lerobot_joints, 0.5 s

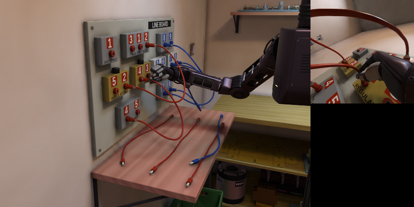R joints 27 39 -11 83 133 -51 -96, 573 -188 278, 64 65 -42, 7 49 87, 0, tips 13 31 106, 14 47 106, 5 37 62, -9 34 56, -18 33 50. Torso joints 822. Base. Camera 298 962 547, 21 -93 -30, -98 -22 0
{"j1.pos": 26.9, "j2.pos": 39.2, "j3.pos": -10.7, "j4.pos": 82.9, "j5.pos": 133.3, "j6.pos": -50.9, "j7.pos": -95.8, "grip.pos": 0, "thumb_x.pos": 12.9, "thumb_y.pos": 31.2, "thumb_z.pos": 105.7, "index_x.pos": 13.7, "index_y.pos": 47.2, "index_z.pos": 106.2, "middle_x.pos": 4.9, "middle_y.pos": 36.5, "middle_z.pos": 62.3, "ring_x.pos": -8.5, "ring_y.pos": 33.5, "ring_z.pos": 55.5, "little_x.pos": -18.1, "little_y.pos": 32.8, "little_z.pos": 50.1, "t1.pos": 821.7, "forward.pos": 0.0, "left.pos": 0.0, "turn_left.pos": 0.0}

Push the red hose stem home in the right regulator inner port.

{"j1.pos": 32.5, "j2.pos": 36.4, "j3.pos": -11.9, "j4.pos": 73.3, "j5.pos": 132.6, "j6.pos": -55.4, "j7.pos": -98.4, "grip.pos": 0, "thumb_x.pos": 15.5, "thumb_y.pos": 64.5, "thumb_z.pos": 93.3, "index_x.pos": 19.2, "index_y.pos": 17.9, "index_z.pos": 92.3, "middle_x.pos": 4.9, "middle_y.pos": 36.6, "middle_z.pos": 59.3, "ring_x.pos": -8.5, "ring_y.pos": 33.5, "ring_z.pos": 53.5, "little_x.pos": -17.1, "little_y.pos": 32.8, "little_z.pos": 48.1, "t1.pos": 821.7, "forward.pos": -0.4, "left.pos": 0.1, "turn_left.pos": 0.0}
